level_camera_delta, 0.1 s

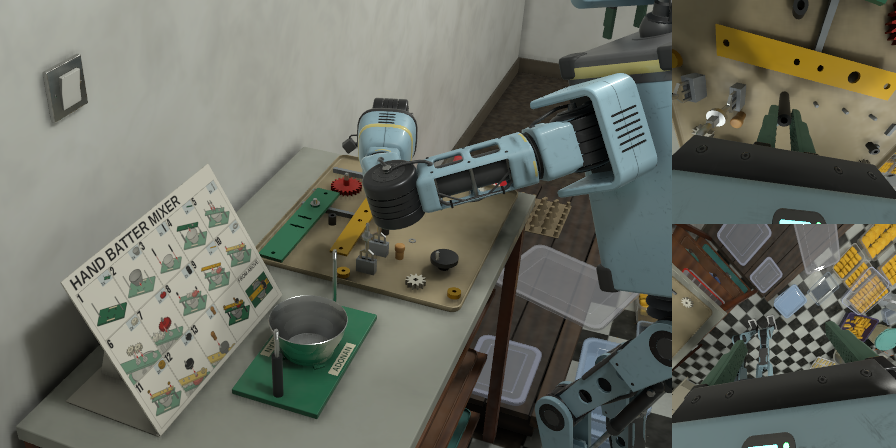R 675 721 2006, 0 100 0, 77 0 64, 110. L 114 986 1643, 0 100 0, 39 0 92, 17. Base. Camera 1067, 0 53 85, 100 -1 0

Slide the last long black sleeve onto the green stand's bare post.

L500487501500500500493 B500500500
